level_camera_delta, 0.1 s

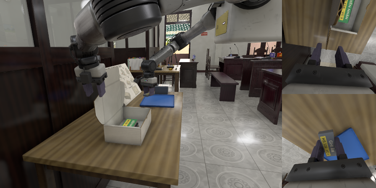R 44 279 1073, 0 100 0, -77 0 64, 32. L -174 153 630, 6 97 25, 97 0 -23, 40. Base. Camera 1172, -1 26 97, 100 3 0

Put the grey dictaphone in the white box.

R471496446500478500495 L500500500
